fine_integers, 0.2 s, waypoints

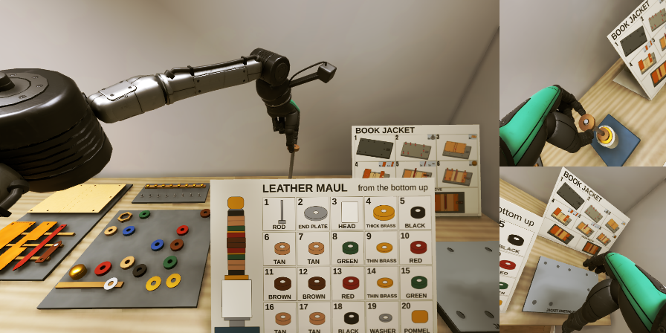R 379 -425 251, 0 0 -100, 97 -26 0, 96, tips 15 -12 123, 21 106 124, 4 106 125, -13 107 122, -28 104 102. L 647 -76 257, -6 -16 -99, -96 29 1, 16, tips 14 -26 124, 15 -69 125, 7 -44 67, -10 -42 60, -21 -41 54. Base. Camera 158 6 464, 87 6 -49, 7 -100 -1
37868,-42534,25145,-24914,-19081,33,9600,1495,-1203,12307,2111,10564,12424,395,10632,12533,-1254,10667,12163,-2814,10435,10223,64699,-7576,25745,17897,-24049,1429,1560,1444,-2589,12415,1503,-6912,12506,680,-4385,6750,-1013,-4201,5988,-2130,-4071,5419,0,0,0

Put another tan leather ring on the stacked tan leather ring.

37878,-42532,25117,-24910,-19080,40,9600,1492,-1201,12307,2112,10562,12425,393,10631,12533,-1256,10666,12164,-2816,10434,10224,64650,-7594,24556,17231,-23170,2531,39,1515,-3017,12406,1625,-6492,12501,680,-4385,6761,-1021,-4196,5990,-2084,-4075,5426,10,-11,2
